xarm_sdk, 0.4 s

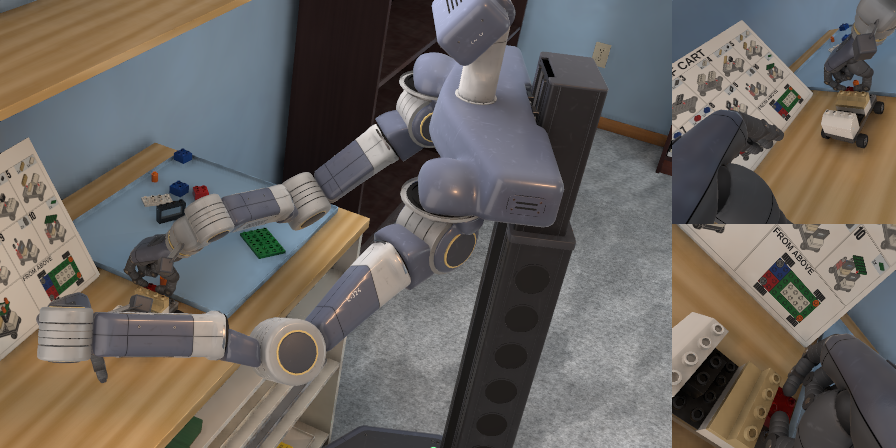R 556 40 57, -2 -14 -99, 95 -32 2, 8, tips 18 30 107, 18 62 108, 7 45 63, -10 43 56, -22 42 51. L 583 337 170, -11 -34 -94, -50 83 -24, 96, tips 15 12 123, 21 -106 124, 4 -106 125, -13 -107 122, -28 -104 102. Base. Camera 258 1388 1098, -1 -85 -53, -99 -5 11
right.set_servo_cartesian([556.1, 39.6, 56.7, 178.8, 7.9, 71.1])
right.set_gripper_position(72)
right.move_thumb(18.0, 30.2, 107.1)
right.move_index(17.8, 61.8, 108.2)
right.move_middle(6.5, 44.9, 62.8)
right.move_ring(-10.0, 43.3, 56.2)
right.move_little(-22.1, 41.8, 50.6)
left.set_servo_cartesian([583.1, 336.9, 169.9, -165.6, -15.0, -153.0])
left.set_gripper_position(850)
left.move_thumb(15.1, 12.0, 123.1)
left.move_index(21.1, -105.7, 124.2)
left.move_middle(4.0, -106.2, 125.3)
left.move_ring(-12.5, -106.9, 121.5)
left.move_little(-28.1, -104.4, 102.2)
base.move(0.0, 0.0, 0.0)

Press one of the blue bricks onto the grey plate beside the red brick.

right.set_servo_cartesian([556.6, 35.4, 80.0, 178.7, 7.9, 71.6])
right.set_gripper_position(126)
right.move_thumb(18.0, 26.3, 107.0)
right.move_index(17.9, 67.7, 108.2)
right.move_middle(6.5, 42.9, 69.8)
right.move_ring(-10.0, 41.3, 62.2)
right.move_little(-21.1, 39.8, 55.6)
left.set_servo_cartesian([583.1, 336.7, 169.9, -165.6, -15.0, -153.0])
base.move(0.0, 0.1, 0.0)
